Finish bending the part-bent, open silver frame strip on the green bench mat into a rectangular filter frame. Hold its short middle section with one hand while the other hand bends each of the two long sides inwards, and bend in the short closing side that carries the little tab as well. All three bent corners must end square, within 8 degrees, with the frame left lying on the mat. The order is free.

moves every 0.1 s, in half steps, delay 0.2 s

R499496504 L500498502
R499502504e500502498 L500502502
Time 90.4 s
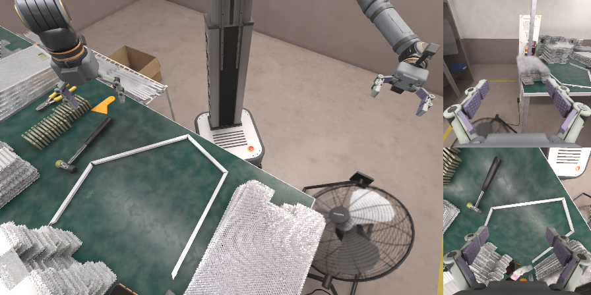C555 R420608360500600500598500521106e394511426 L618606361444507418417497556106e615575476

R499514504e500514498 L500514502e498518498
R499532504e500532498 L502532502e498536498
R499550504e506534491 L502552502e497550495
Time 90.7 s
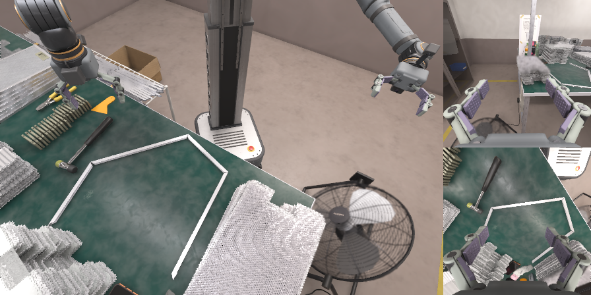C555 R420608360500600500598500521106e394511426 L618606361444507418417497556106e615575476

R499564504e512524476 L502566502e493560491
R502564502e512528478 L500566502e495560493
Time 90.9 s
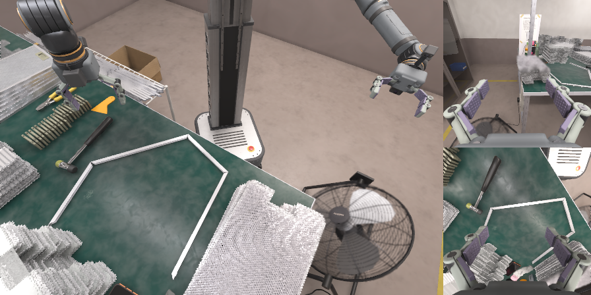C555 R419611360500600500598500521106e395514426 L618609361444507418417497556106e615579476

R502560502e508538485 L500562502e497560495
R502556502e503552494 L500558502e498560498
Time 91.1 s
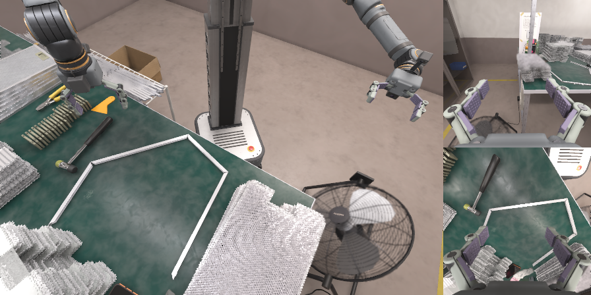C555 R419617360500600500598500521106e396516424 L618614361444507418417497556106e615584476

R499558504e503554496 L499558504e498560498
R499556504e500556498 L499556504e498560498
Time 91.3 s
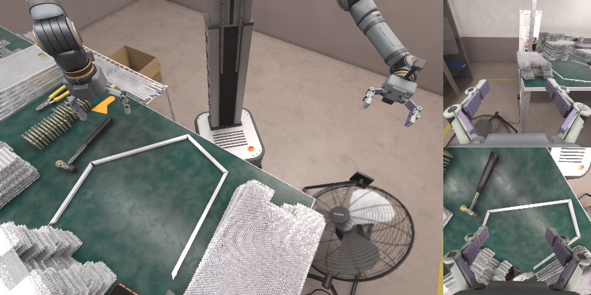C555 R420622360500600500598500521106e396520423 L618620361444507418417497556106e615588476

R499550504e494568509 L500550502e502558500
R500536502e488580522 L500538502e506548503
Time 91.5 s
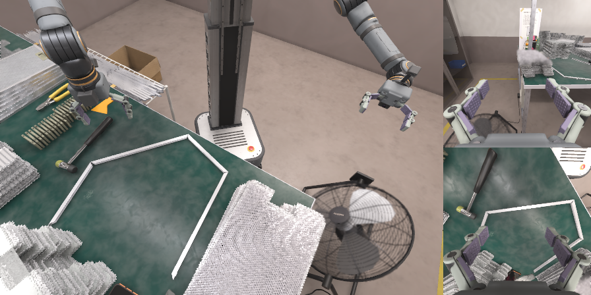C555 R420626360500600500598500521106e396525423 L618624361444507418417497556106e615593476

Re491558521
R499506504e494530511
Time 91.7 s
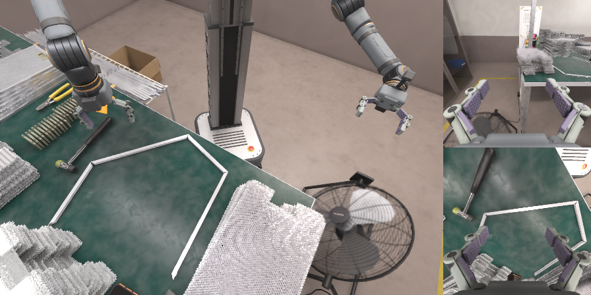C555 R420631360500600500598500521106e395531424 L618628361444507418417497556106e615597476

Re500506502
hold
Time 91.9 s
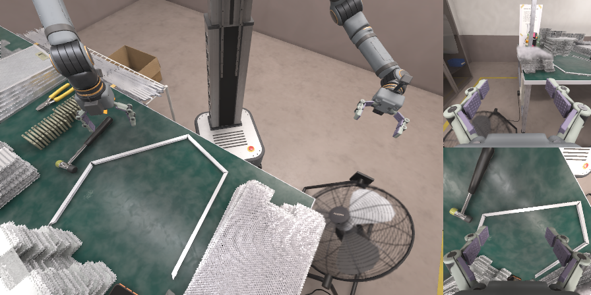C555 R420632359500600500598500521106e395534425 L618630361444507418417497556106e615599476

hold
hold
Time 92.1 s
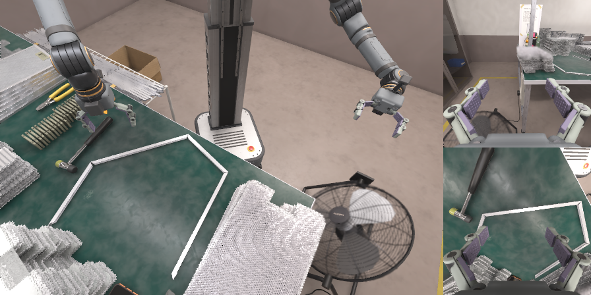C555 R420632360500600500598500521106e394535426 L618630361444507418417497556106e615599477

hold
R499500504498494502500 L494500501500502500460
R497502504495488503500 L486504500498506498460
R496508501493476505500e497514508 L470510497499510496460
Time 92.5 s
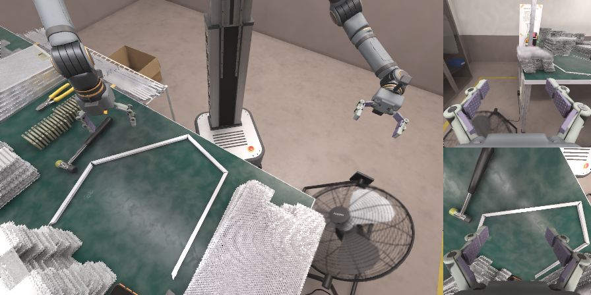C555 R420632360500600500598500521106e394535426 L618630361444507418417497556106e615599476

R494512501492466509500e497516508 L454514495497516491460
R492518499490452513500e499508504 L435522492498524489460
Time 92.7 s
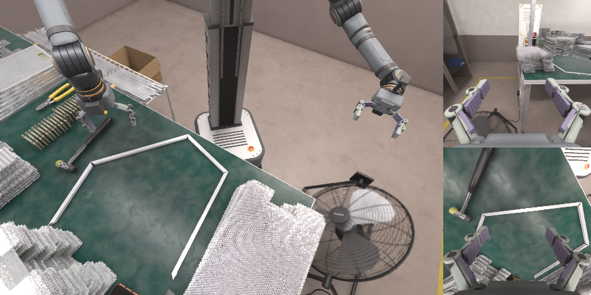C555 R420633360499600499597501524106e394538427 L617631361443507418418497557097e615600475

R490522498489442517500e494550527 L421526489498530488460
R488526496489434520500e492598547 L409532489500534486460
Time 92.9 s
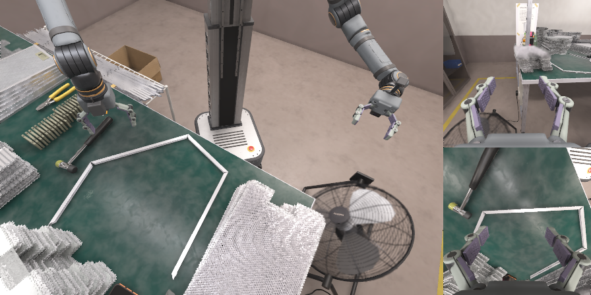C555 R419634359497600497594504533106e394538428 L613632360439508421421500561071e613601473

R489528494488432524500e497614554 L401532488500536486460
R489530494487434528500 L394534489503536484466
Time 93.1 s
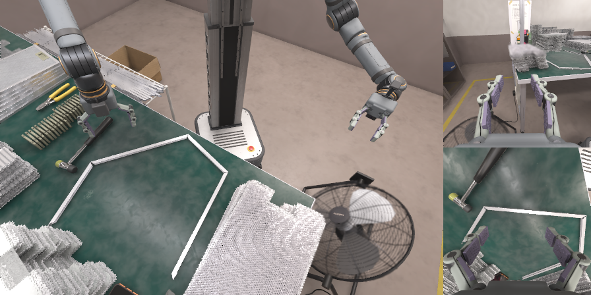C555 R418636359493600493587509548106e393543430 L607634359433509426426502567041e610603469

R489530494489434533500 L389536486503538484500
R491532494492438535500 L385538486505540485500
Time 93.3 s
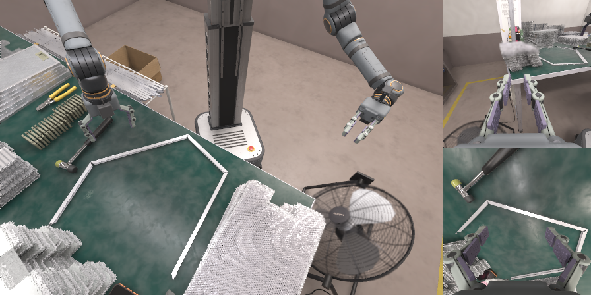C555 R417638358489599488576516563106e393552434 L599637358427512433433505574012e606604465

R491530494494440538500 L383536485506540485500
R493530495496446538500 L381534487508540487500
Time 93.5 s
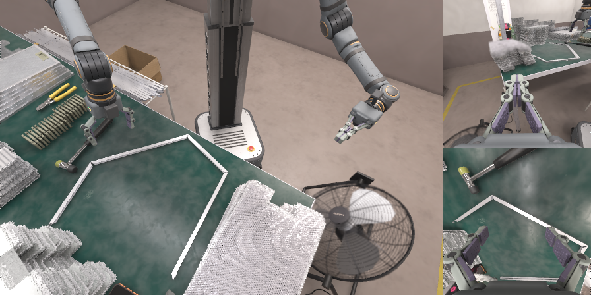C555 R416641358483597483562524575106e394560438 L590640357421516441441507580000e602605459

R490530496498450538500 L380534489508538487500
R492530497500454538500 L378532491510536487500
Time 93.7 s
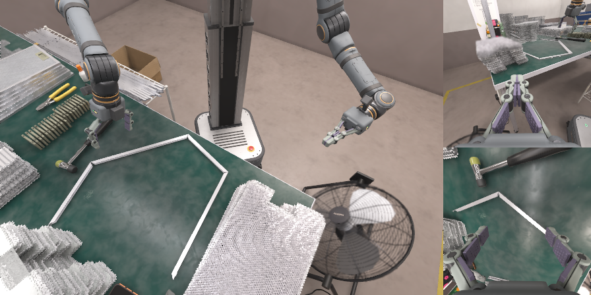C555 R416644357477595478546530584106e396568441 L580643355416520450450508586000e597606453

R492528499502458539500 L378532491510536485500
R494528499506462539500 L378530492512534486500
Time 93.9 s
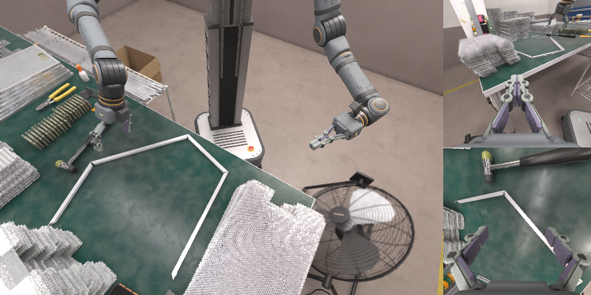C555 R415646356471592474530535589106e400576444 L571646354412524459460507591000e593606448

R494528501508466540500 L380528493512534486500
R496528501510468540500 L379526495511532483500
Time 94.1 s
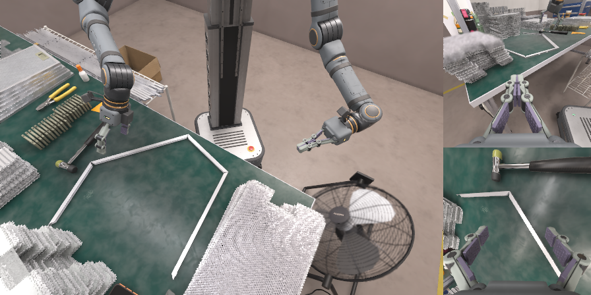C555 R414648356466590471520536591106e402580445 L564648353410527466466506594000e590605445

R498528502514470541500 L379524497511530483500
R497530504517472543500 L381524497509528481500
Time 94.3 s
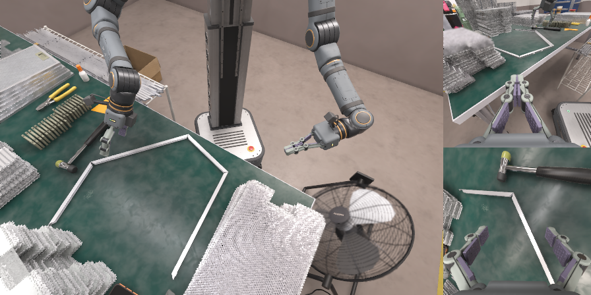C555 R414651356460586469506536593106e407587448 L554651352408531475475504597000e585604439

R501532504519474544500 L385522500507526481500
R503532507523476544500 L392518501505524481500
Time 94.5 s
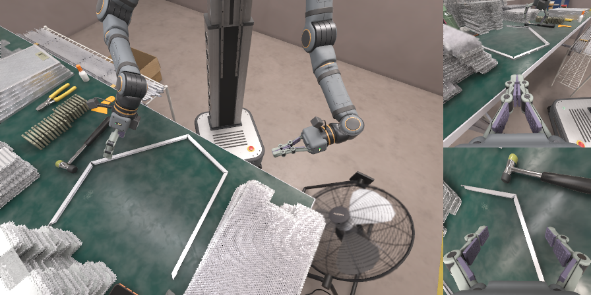C555 R413654356452582468492532594106e417597450 L542654351408537486486502599000e578600432

R505530505524478542500 L402514503503522480500
R505526505524480540500 L418510503501518482500
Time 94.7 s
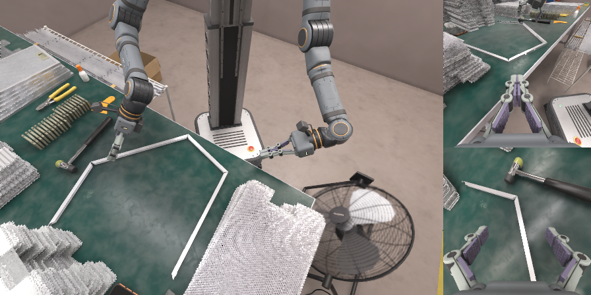C555 R413656356445577469482525595106e424602451 L533656351409542494493500600000e573598427

R505522505521482536500 L435508502499514484500
R505518505518486527500 L455504503498510488500
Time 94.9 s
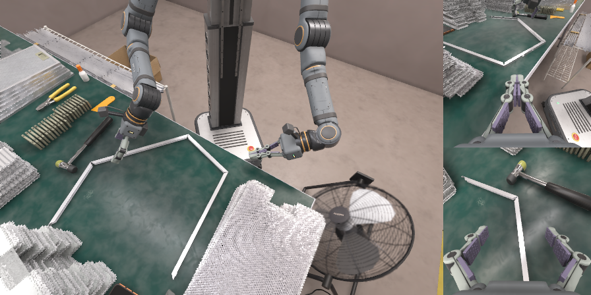C555 R413659356438573471474516595106e431606451 L525657351411546500499499600000e569595424

R505512505513490520500 L469502503
R503506505508494513500 L483500503499504496500
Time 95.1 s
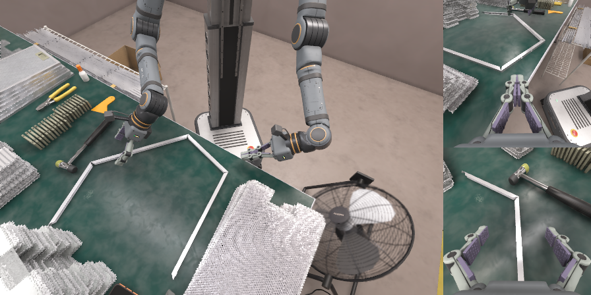C555 R413661356432568472468507594106e436608451 L519658351413550503503500600000e567593422

hold
hold
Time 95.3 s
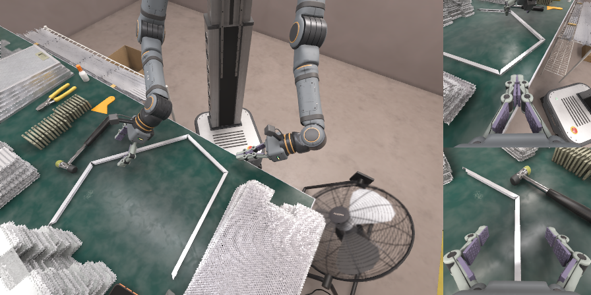C555 R414662356430565472465502594106e439609451 L517658351415552504505500600000e566592422

hold
R502498502
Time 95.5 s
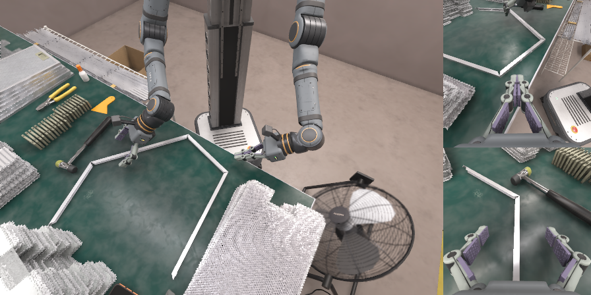C555 R414662357429564472464500593106e439610451 L516658351415552505505500600000e566592421

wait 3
L501496504
R501496504 L501494506
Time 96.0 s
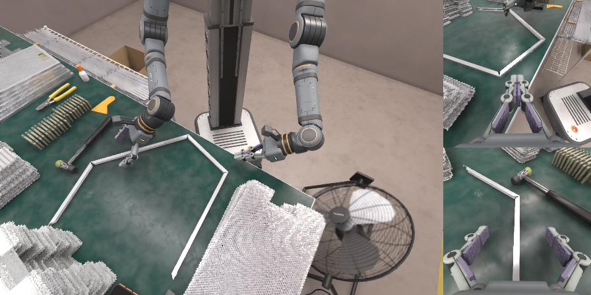C555 R414663357428564472464500593106e439610451 L516658351415552505505500600000e566592421

L503494509
hold
hold
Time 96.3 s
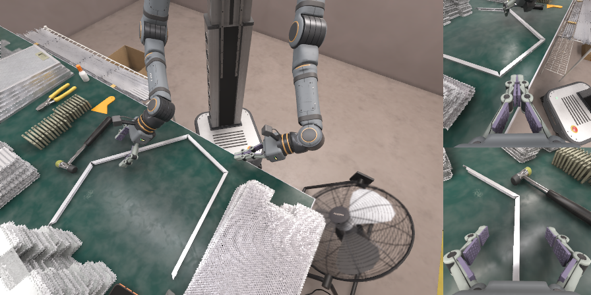C555 R414663357428564472464500593106e439610451 L516658351415552505505500600000e565593422

hold
hold
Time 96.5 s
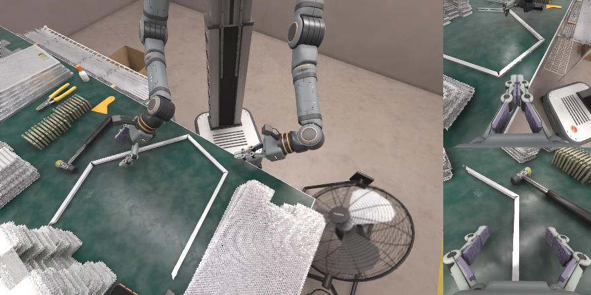C555 R414662357428564472464500593106e439610451 L517658352415552505505500600000e565593423

R502496502500500500460
R502496502500500500460
R502496502500500500460
hold
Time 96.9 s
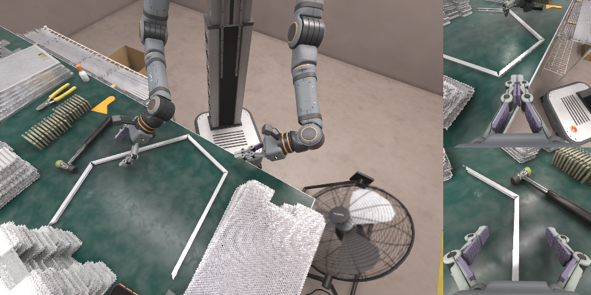C555 R414662357428564472464500593106e439610451 L517658352415552505505500600000e565593423

R500498502500500500460
R500498502500500500460
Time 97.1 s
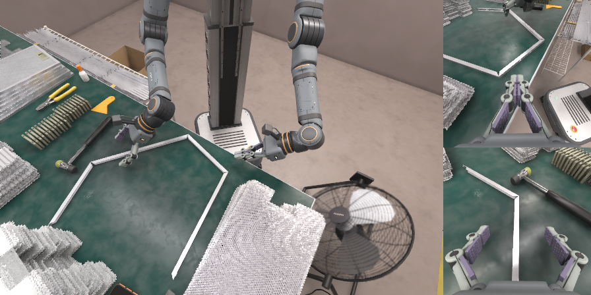C555 R414662357428564472464500593094e439610451 L517658352415552505505500600000e565593423

R500498502500500500460
R502498502500500500460
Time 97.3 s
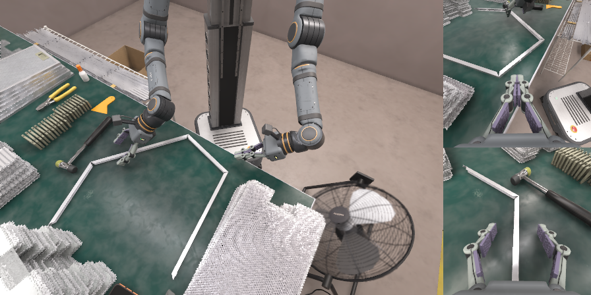C555 R414662357429564472464500593066e439610451 L517658352415552505505500600000e565593423

R502496502500500500460
R502496502500500500470
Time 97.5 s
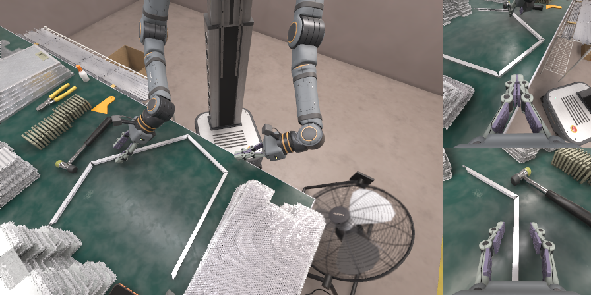C555 R414662357429564472464500593037e439609451 L517658352415552505505500600000e565593423

hold
hold
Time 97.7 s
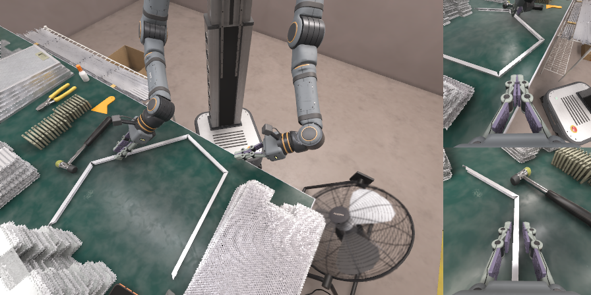C555 R414662357429564473464500593011e439610451 L517658352415552505505500600000e565593423

R502498502
R503498507500502500500
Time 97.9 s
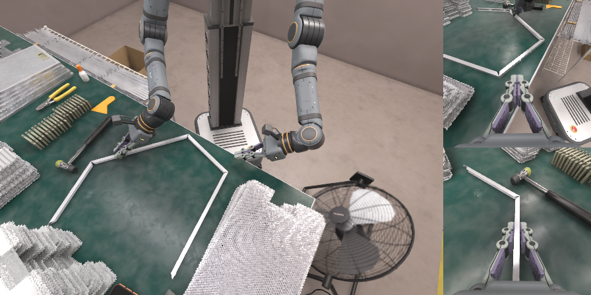C555 R414662357429564473464500593010e439609451 L517658352415552505505500600000e565593423

R508498513
R512498526500506500500
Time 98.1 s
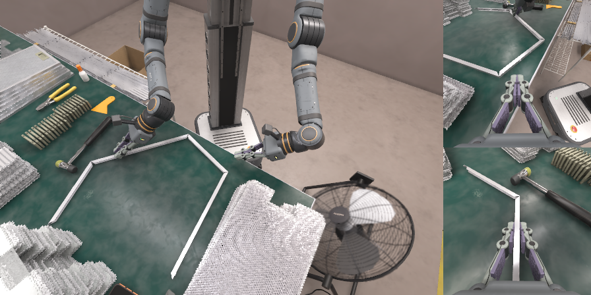C555 R414662357429564473464500593010e439610451 L517658352415552505505500600000e565593423

R518498539500508500500
R522498552500512500500
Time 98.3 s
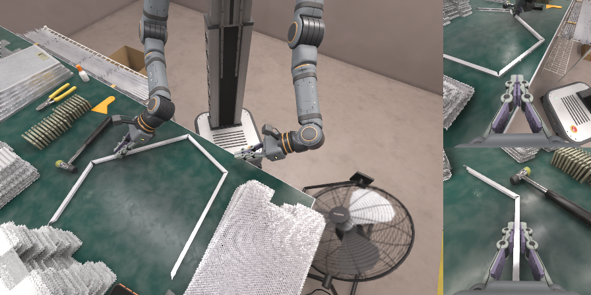C555 R414662358428564473465500594010e440610452 L517658351415552505505500600000e565593423

R529498561500512500500
R532498566500514500500
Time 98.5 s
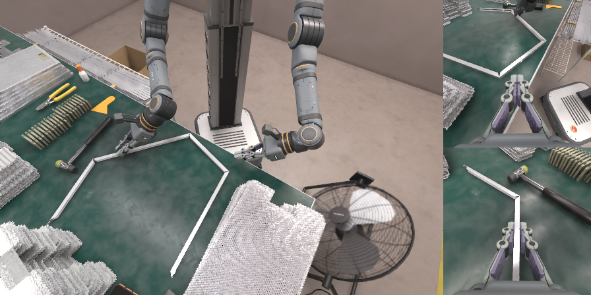C555 R416662361428564475467500594010e441610454 L517658351415552505505500600000e565593423

R534498568500514500500
R530498564500514500500
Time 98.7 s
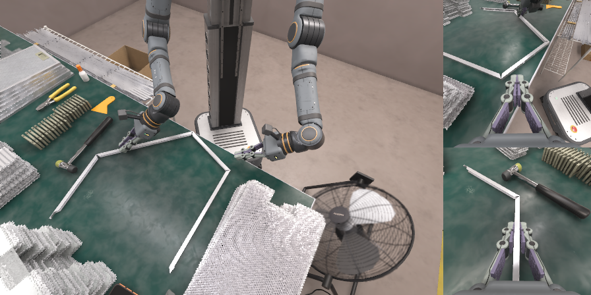C555 R418662366427564477470500595010e442610458 L517658352415552505505500600000e565593423

R528498555500512500500
R521498544500510500500
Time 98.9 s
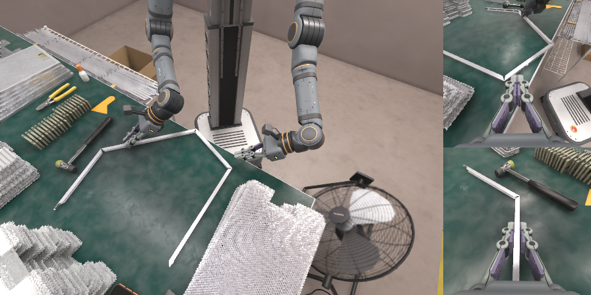C555 R420662371426564480474500596010e445611461 L517658352415552505505500600000e565593423

R517498531
hold
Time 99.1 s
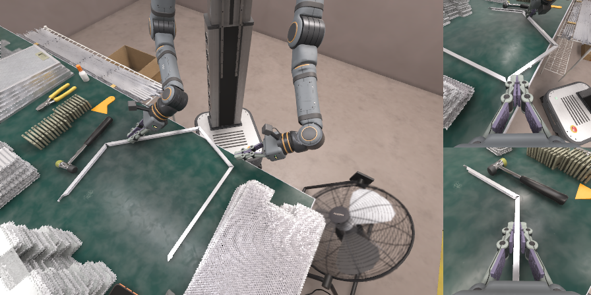C555 R422662375426564482477500597010e447611464 L517658352415552505505500600000e565593423

R507498509500502500500
hold
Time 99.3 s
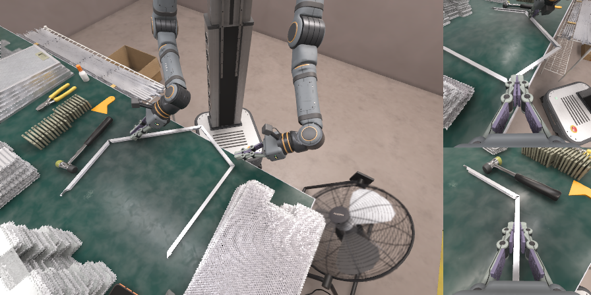C555 R424662377425564484479500598010e448611465 L517658352415552505505500600000e565593423

hold
hold
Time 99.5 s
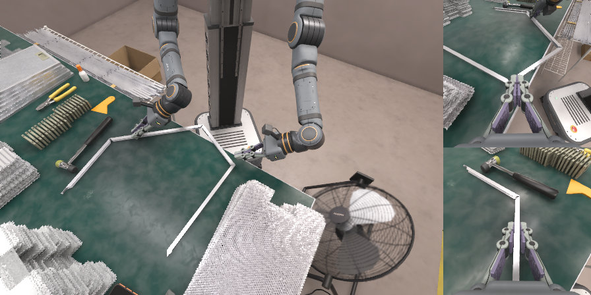C555 R424662378425564484479500598010e448611465 L517658352415552505505500600000e565593423

L495500503
L489502502
L479506503
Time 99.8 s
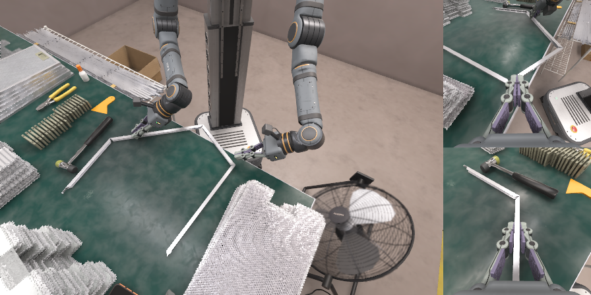C555 R424662378425564484479500598010e448611465 L517658352415552505505500600000e565593423

L471510503500500498500
L471514505501500496500
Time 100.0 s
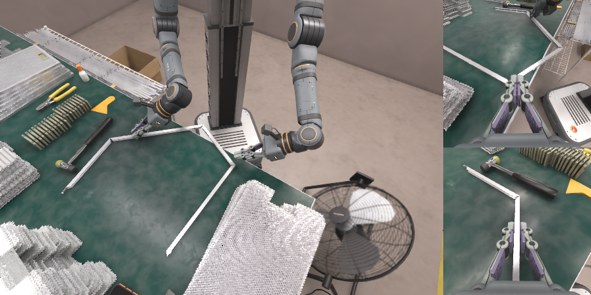C555 R424662378425564484479500598010e448611465 L516658352415552505505500600000e565593422

L475516506499500494500
L483518505499500492500
